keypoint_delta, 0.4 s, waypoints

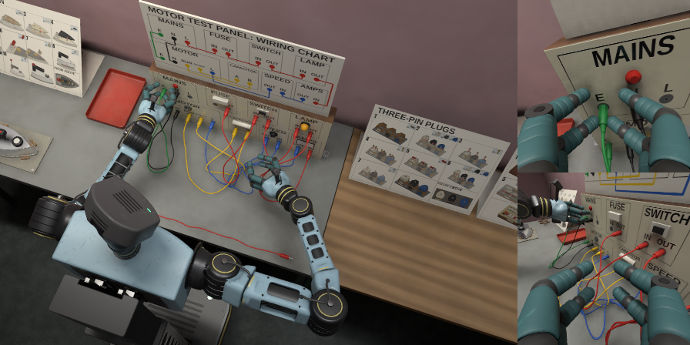R 29 1473 646, -57 29 77, 81 1 59, 22, tips 19 -19 131, 19 19 131, -19 19 131, -19 -20 131. L -277 1487 907, 23 29 93, 93 21 -30, 32, tips 19 25 131, 19 -24 131, -19 -12 128, -19 12 128. Base. Camera 1682, 2 92 39, 100 -2 0

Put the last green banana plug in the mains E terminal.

R500499499500501499500501499t500500500i500500500m500501500r500500500 L499499498505501498496500501t500502500i500498500m500497498r500503499 B500500500
